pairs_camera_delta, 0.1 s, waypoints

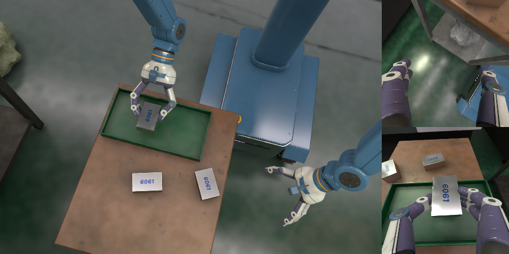R -114 -38 861, -25 93 29, -97 -26 1, 43, tips 0 -30 145, 12 31 146, -12 31 146. L 243 191 854, -49 41 77, -28 -91 31, 126, tips 0 75 145, 12 -74 147, -12 -74 147. Camera 864, 8 -38 -92

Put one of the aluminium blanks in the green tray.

R: position x=+8 y=-3 z=+9 rotation rx=-0.1 ry=+0.1 rz=-0.2 grip=-14 thumb thumb_x=+0 thumb_y=+32 thumb_z=-13 index index_x=+0 index_y=-26 index_z=-8 middle middle_x=+0 middle_y=-26 middle_z=-8 | L: position x=+0 y=+1 z=+0 rotation rx=+0.0 ry=+0.0 rz=+0.1
